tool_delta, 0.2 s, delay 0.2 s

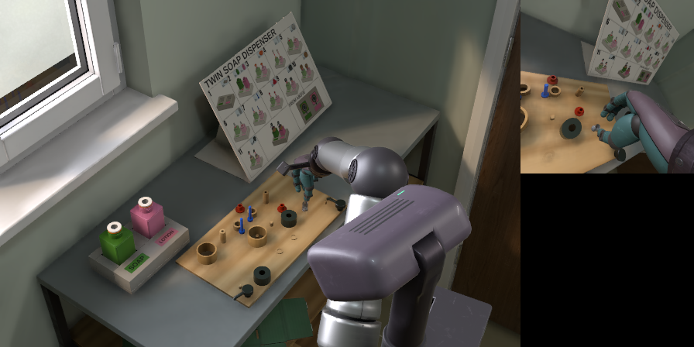R 96 1279 1353, 0 100 -1, -30 1 95, 22, tips 15 28 124, 24 65 126, 6 66 125, -10 40 66, -22 39 59. Base. Camera 1354, -1 67 74, 100 1 0

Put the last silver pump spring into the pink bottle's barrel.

R496500514500500500501t500500500i500500500m500500500r500500499l500500500
